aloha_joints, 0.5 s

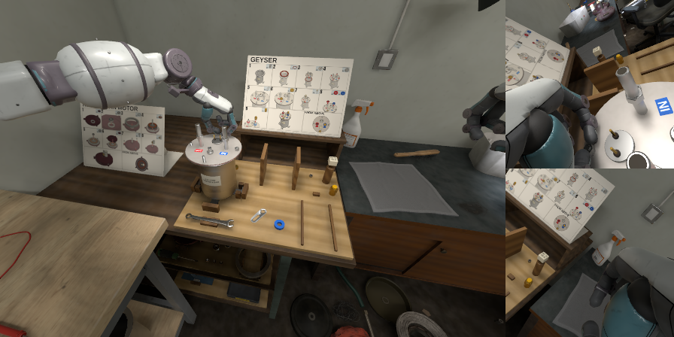R joints 143 80 -94 119 -94 73 -151, 637 -386 371, 0 1 -100, 98 19 0, 11, tips 24 36 133, 26 80 136, 9 54 93. L joints 128 51 -101 83 121 -59 -45, 818 247 228, 0 1 -100, -36 93 1, 0, tips 16 -45 134, 35 -67 136, 9 -56 87. Torso joints 419. Base. Head 11 40. Camera 225 16 582, 76 14 -64, 19 -98 0
[2.234, 0.890, -1.756, 1.452, 2.111, -1.032, -0.782, 0.00, 0.016, -0.045, 0.134, 0.035, -0.067, 0.136, 0.009, -0.056, 0.087, 2.499, 1.403, -1.639, 2.074, -1.639, 1.269, -2.627, 0.09, 0.024, 0.036, 0.133, 0.026, 0.080, 0.136, 0.009, 0.054, 0.093, 0.419, 0.000, 0.000, 0.000, 0.189, 0.694]

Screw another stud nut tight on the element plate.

[2.233, 0.889, -1.756, 1.451, 2.112, -1.031, -0.783, 0.05, 0.021, -0.038, 0.133, 0.029, -0.075, 0.136, 0.009, -0.056, 0.087, 2.499, 1.402, -1.640, 2.074, -1.639, 1.269, -2.627, 0.09, 0.024, 0.036, 0.133, 0.026, 0.080, 0.136, 0.009, 0.054, 0.092, 0.419, 0.000, 0.000, 0.000, 0.188, 0.694]
